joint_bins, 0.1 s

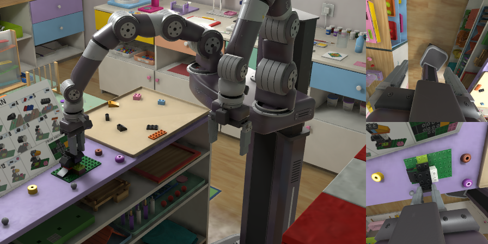R joints 8 62 11 71 -1 37 63, 547 -257 865, -1 -1 -100, -94 -35 1, 24. L joints 21 5 7 135 0 34 -3, 302 281 1075, 0 0 -100, 30 -95 0, 94. Torso joints 776. Base. Camera 1082 1265 1777, -48 -75 -45, -85 53 1

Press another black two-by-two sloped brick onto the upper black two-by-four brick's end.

128 130 128 127 128 128 128 36 128 128 128 128 128 128 128 255 128 128 128 128
